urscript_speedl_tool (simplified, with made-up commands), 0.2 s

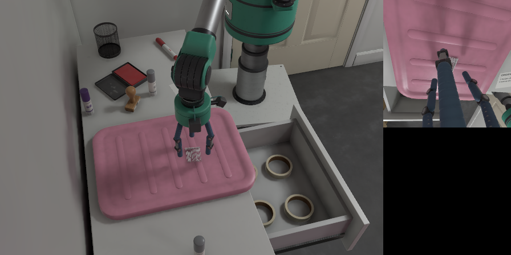R -5 954 765, 0 100 0, -91 0 42, 83. Camera 1952, -1 75 66, 100 1 0

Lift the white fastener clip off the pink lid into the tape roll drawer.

speedl(in_tool([0.000, -0.003, 0.032, 0.00, 0.00, 0.00]), a=5)
rq_move(90)
